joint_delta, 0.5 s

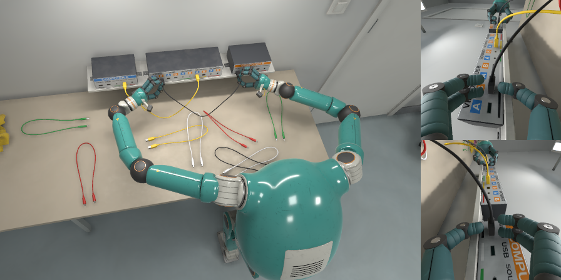R joints 87 55 -57 100 13 1 61, 628 50 193, 46 89 5, -3 -4 100, 21, tips 0 -20 130, 12 18 131, -12 19 131. L joints 59 80 -29 59 0 71 82, 627 400 195, 48 -87 9, 4 -8 -100, 20, tips 0 19 129, 12 -18 130, -12 -18 131. Torso joints 355. Base. Camera -224 472 1347, 42 -18 -89, -20 -97 10

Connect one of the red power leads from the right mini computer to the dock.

R463515529568495460492501t500500500i500500500m500501500 L437532528557535483480499t500501500i500500500m500500500 B500500500
